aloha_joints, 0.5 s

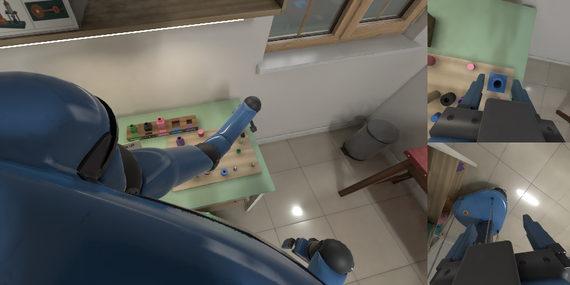R joints 7 -33 136 0 -103 -2, 230 -236 131, 0 0 -100, -8 -100 0, 94. L joints -6 31 59 -19 -76 52, 679 218 117, 29 28 -92, 69 -73 -1, 55. Torso joints 731. Base. Head 30 59. Camera 88 34 891, 44 26 -86, 50 -87 0
[-0.112, 0.547, 1.036, -0.325, -1.326, 0.908, 0.59, 0.127, -0.577, 2.369, -0.004, -1.793, -0.043, 1.00, 0.731, 0.000, 0.000, 0.000, 0.525, 1.036]

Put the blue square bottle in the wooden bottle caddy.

[-0.113, 0.573, 0.856, -0.342, -1.180, 0.962, 0.59, 0.127, -0.578, 2.369, -0.003, -1.792, -0.043, 1.00, 0.731, 0.000, 0.000, 0.000, 0.524, 1.036]
